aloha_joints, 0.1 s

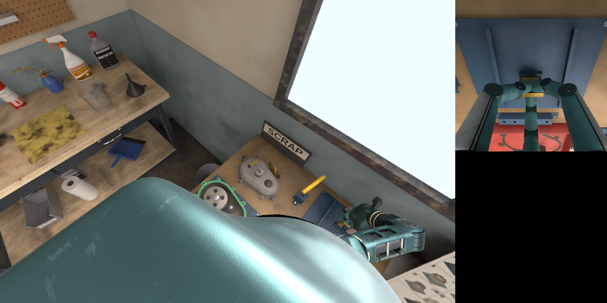R joints 32 35 50 40 -87 85, 522 -191 66, 0 0 -100, -49 -87 0, 3, tips 0 -7 149, 6 4 149, -13 8 152. Torso joints 805. Base. Camera 78 48 864, 36 37 -86, 72 -69 0
[0.556, 0.603, 0.868, 0.698, -1.524, 1.476, 0.02, 0.000, -0.007, 0.149, 0.006, 0.004, 0.149, -0.013, 0.008, 0.152, 0.805, 0.000, 0.000, 0.000]

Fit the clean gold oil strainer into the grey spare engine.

[0.556, 0.581, 1.027, 0.699, -1.629, 1.565, 0.00, 0.000, 0.005, 0.141, -0.009, -0.005, 0.137, 0.010, -0.005, 0.137, 0.805, 0.000, 0.000, 0.000]
